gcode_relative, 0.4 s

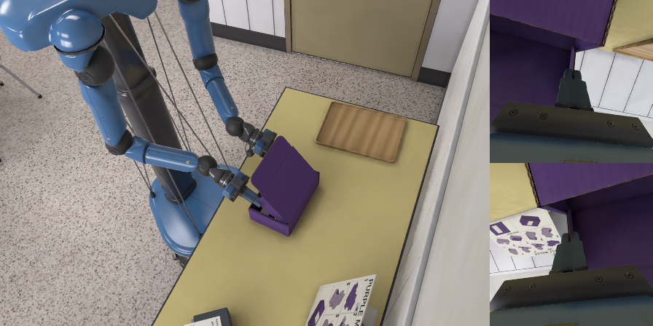R 524 -114 892, 94 4 -33, -2 100 6, 2. L 504 105 890, 93 13 -33, -15 99 -5, 2. Base. Camera 1037 -682 2189, -41 42 -81, 81 57 -11

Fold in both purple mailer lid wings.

T1 G91 G1 X-2.0 Y0.4 Z-3.0 A-0.1 B-1.4 C0.5 S0.3
T2 G91 G1 X-1.3 Y-0.6 Z-2.1 A0.1 B-0.7 C-0.1 S0.0
